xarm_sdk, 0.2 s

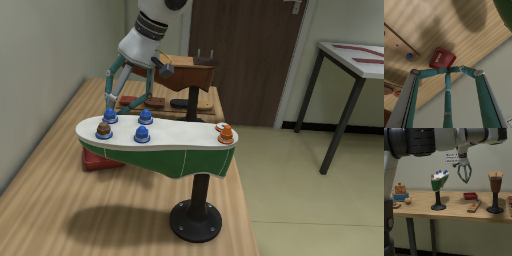R 722 -337 147, 37 -9 -93, 92 17 35, 8, tips 0 -9 199, 10 6 200, -10 5 199. Camera 663 265 477, -17 -84 -51, -98 15 9
arm.set_servo_cartesian([722.3, -336.8, 147.5, 159.4, 8.2, 97.6])
arm.set_gripper_position(40)
arm.move_thumb(0.0, -9.0, 199.0)
arm.move_index(9.9, 5.8, 199.5)
arm.move_middle(-9.8, 5.4, 198.9)

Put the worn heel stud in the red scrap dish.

arm.set_servo_cartesian([748.6, -357.4, 117.6, 154.8, 7.8, 92.7])
arm.set_gripper_position(36)
arm.move_thumb(0.0, 4.7, 194.0)
arm.move_index(-12.1, -7.2, 188.6)
arm.move_middle(10.1, -5.5, 190.0)
